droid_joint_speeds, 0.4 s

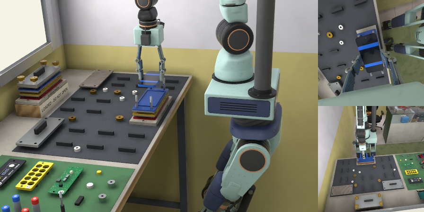R joints -23 3 -27 137 1 41 -96, 335 -19 141, 0 -1 -100, -100 -2 0, 65. Torso joints 394. Base. Camera -194 1584 776, 27 -87 -41, -96 -28 -5

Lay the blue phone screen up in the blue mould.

[-0.06, 0.03, 0.06, 0.02, 0.02, -0.05, 0.11, 0.60, 0.000, 0.000, 0.000, 0.000]
